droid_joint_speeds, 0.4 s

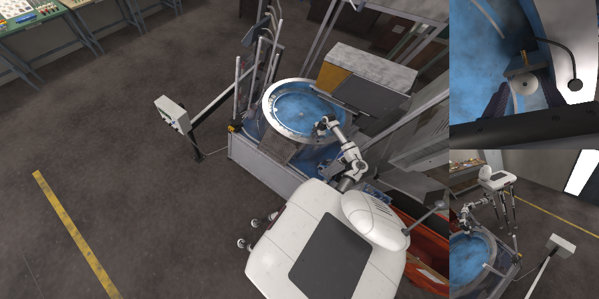R joints 6 100 -91 67 -81 92 -74, 806 297 101, 2 1 -100, -70 -71 -2, 54. Torso joints 659. Base. Camera -214 325 1235, 34 33 -88, 68 -73 -1

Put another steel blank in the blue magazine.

[0.00, 0.00, 0.00, 0.00, 0.00, 0.00, 0.00, 0.69, 0.000, 0.000, 0.000, 0.000]
